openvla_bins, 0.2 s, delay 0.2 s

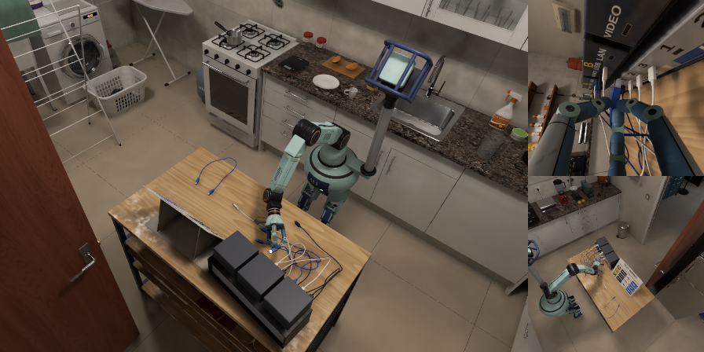R 57 318 1684, 6 87 -49, 18 47 86, 5, tips 0 -16 146, 7 5 146, -3 5 142. Base. Camera 1574, 6 -69 -72

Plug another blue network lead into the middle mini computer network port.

125 132 123 111 124 121 22 128 128 128 129 128 128 128 128 128 128 128 128
